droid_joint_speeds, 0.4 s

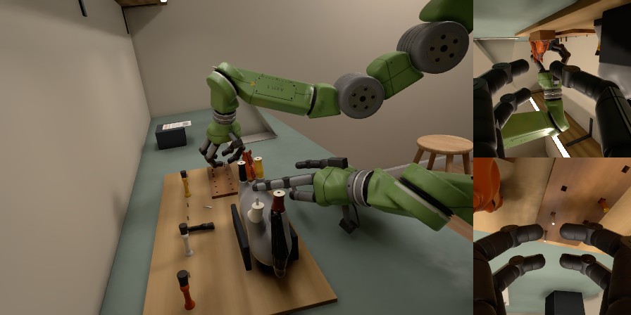R joints 23 23 25 60 123 117 103, 574 -486 37, 7 -35 -93, 98 20 0, 15, tips 18 -16 131, 18 15 130, -18 15 130, -18 -16 130. L joints -29 9 -7 97 78 -55 -144, 488 -214 80, 33 -92 -22, 95 32 6, 21, tips 18 4 145, 18 -33 147, -18 -33 146, -18 109 122. Torso joints 688. Base. Camera 733 260 359, -24 -89 -38, -94 31 -12

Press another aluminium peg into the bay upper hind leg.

[0.00, 0.01, -0.05, -0.02, 0.04, -0.07, 0.05, 0.88, 0.000, 0.000, 0.000, 0.000, 0.000, 0.000, 0.000, 0.000, 0.000, 0.000, 0.000, 0.000, 0.00, 0.00, 0.00, 0.00, 0.00, 0.00, 0.00, 0.83, 0.000, 0.000, 0.000, 0.000, 0.000, 0.000, 0.000, 0.000, 0.000, 0.000, 0.000, 0.000, 0.000, 0.000, 0.000, 0.000]
